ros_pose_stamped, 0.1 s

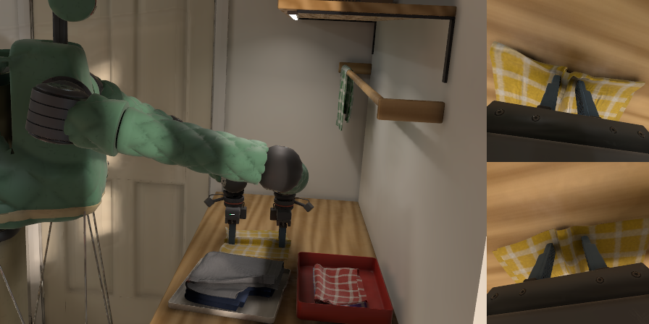R 751 139 814, 0 0 -100, -22 -98 0, 46. L 586 174 814, 1 0 -100, 23 97 0, 27. Base. Camera 250 -1641 1529, 19 95 -23, 98 -18 5
right_pose: {position: {x: 0.7508, y: 0.1394, z: 0.8143}, orientation: {x: -0.994, y: 0.110, z: 0.000, w: 0.001}}
right_gripper: {position: 0.0456}
left_pose: {position: {x: 0.5855, y: 0.1736, z: 0.8139}, orientation: {x: 0.115, y: 0.993, z: 0.000, w: 0.003}}
left_gripper: {position: 0.0271}
base: {forward: 0.0000, left: 0.0000, turn_left: 0.000}

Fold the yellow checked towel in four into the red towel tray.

right_pose: {position: {x: 0.7499, y: 0.1366, z: 0.8097}, orientation: {x: -0.994, y: 0.111, z: 0.001, w: 0.000}}
right_gripper: {position: 0.0356}
left_pose: {position: {x: 0.5838, y: 0.1720, z: 0.8105}, orientation: {x: 0.114, y: 0.993, z: 0.000, w: 0.002}}
left_gripper: {position: 0.0191}
base: {forward: -0.0001, left: -0.0001, turn_left: 0.000}
